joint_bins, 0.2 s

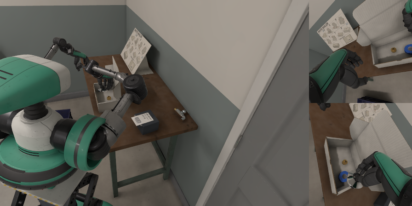R joints 112 14 -103 88 70 -77 84, 555 31 1045, -1 -2 -100, 99 -12 0, 5, tips 16 35 124, 21 55 125, 3 56 126, -12 50 122, -27 51 109. L joints 71 29 -27 70 57 -89 -15, 642 232 1091, 0 0 -100, -84 55 0, 41, tips 15 -18 124, 21 -75 125, 4 -75 125, -13 -75 122, -28 -77 109. Torso joints 279. Base. Camera -353 -514 1771, 76 18 -63, 29 -95 8

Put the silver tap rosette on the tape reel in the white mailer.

113 121 120 109 118 142 127 0 128 128 128 128 128 128 128 128 128 128 128 128 128 128 128 127 128 128 127 128 129 128 109 128 128 128 128 128 128 128 128 128 128 128 128 128 128 128 130 128 128 128
